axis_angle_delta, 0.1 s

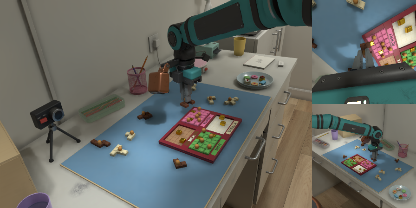R 730 -241 73, 0 -1 -100, -98 20 0, 10. Camera 261 430 527, 59 -64 -50, -77 -64 -9

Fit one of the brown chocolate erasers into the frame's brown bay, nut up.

position: -3.0 6.1 0.0; rotation: 0.11 0.05 0.99 6.5; gripper: 0.0
